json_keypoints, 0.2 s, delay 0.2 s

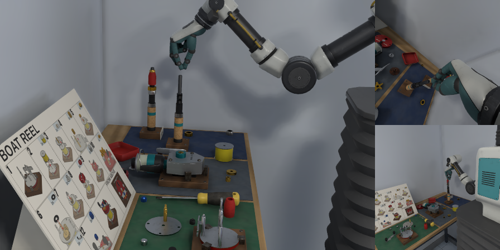R 618 -248 1070, 1 -11 -99, 99 11 0, 0, tips 15 41 124, 24 50 125, 6 50 125, -10 41 61, -21 40 55. Base. Camera 368 1145 1334, 15 -94 -31, -98 -17 4
{"arm": {"points": [616.1, -235.3, 1188.8, 607.7, -249.3, 1069.5, 627.6, -247.1, 1069.5], "thumb": [14.8, 41.2, 124.2], "index": [23.6, 50.1, 125.0], "middle": [6.0, 50.1, 125.0], "ring": [-9.9, 41.3, 60.6], "little": [-21.3, 39.9, 55.1]}, "base": [0.0, 0.0, 0.000]}

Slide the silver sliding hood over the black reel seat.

{"arm": {"points": [634.6, -274.0, 1198.5, 606.6, -284.5, 1079.1, 661.7, -286.1, 1079.0], "thumb": [15.1, 20.4, 123.9], "index": [24.9, 72.9, 125.3], "middle": [6.3, 73.1, 125.0], "ring": [-9.9, 40.2, 65.6], "little": [-21.3, 38.9, 59.1]}, "base": [-0.1, 0.0, 0.000]}
